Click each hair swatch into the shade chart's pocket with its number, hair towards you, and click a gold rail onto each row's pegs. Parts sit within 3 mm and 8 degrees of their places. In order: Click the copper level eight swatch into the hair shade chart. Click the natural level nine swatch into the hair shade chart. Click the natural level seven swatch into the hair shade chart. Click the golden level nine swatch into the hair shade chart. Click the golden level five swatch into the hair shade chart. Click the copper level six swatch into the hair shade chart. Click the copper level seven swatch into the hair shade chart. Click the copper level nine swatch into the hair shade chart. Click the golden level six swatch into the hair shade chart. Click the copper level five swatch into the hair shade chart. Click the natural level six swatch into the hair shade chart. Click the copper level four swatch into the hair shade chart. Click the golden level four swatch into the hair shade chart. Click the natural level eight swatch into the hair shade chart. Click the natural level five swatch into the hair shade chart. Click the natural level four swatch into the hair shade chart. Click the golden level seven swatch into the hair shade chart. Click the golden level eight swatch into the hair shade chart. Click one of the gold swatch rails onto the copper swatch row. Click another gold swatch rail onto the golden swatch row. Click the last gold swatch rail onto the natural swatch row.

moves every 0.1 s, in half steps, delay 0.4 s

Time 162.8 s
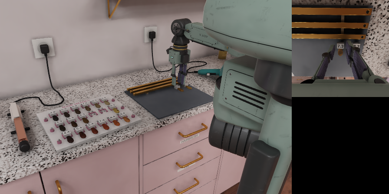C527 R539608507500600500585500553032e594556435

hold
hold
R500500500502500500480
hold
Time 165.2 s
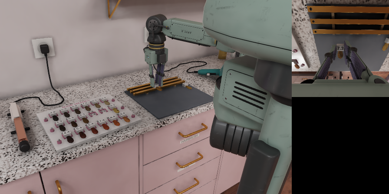C527 R510601485501600501585499553021e587551438

R410500435
R410500435500498502500
R410500433
R410500435500498500500
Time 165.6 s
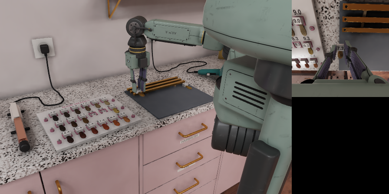C527 R491601472501600501584499554021e577549441

R408500435
R411502438500498500500e420504503
R426508445500498502500
R440514456
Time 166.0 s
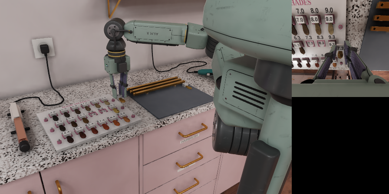C527 R472601458500600501583500555021e563548443

R463520473
R482522488
R495516495
R498506498500498500500
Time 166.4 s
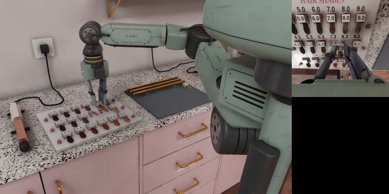C527 R455603446500600500583500556021e546548443

hold
hold
R502510500
R502520500498498500500
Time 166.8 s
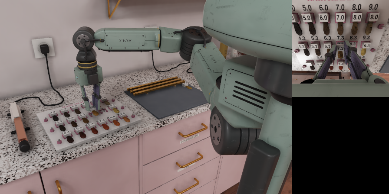C527 R451606443500600500583500556021e541549443

R502522500
R500520502
R500520500
R500522500
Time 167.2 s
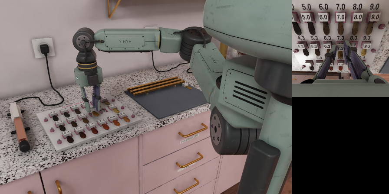C527 R451607443500600500582500557021e541550444

R500524500
hold
R500512500
R500502500498500500508
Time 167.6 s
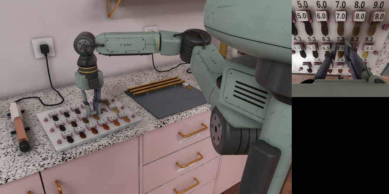C527 R451610443500600500582500558021e541552444

R500500500
hold
R500496500
R500494500500500500510
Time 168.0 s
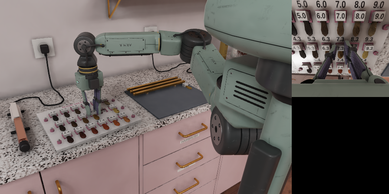C527 R451611443500600500582500558021e541552444

R500494500500500500506
hold
hold
hold
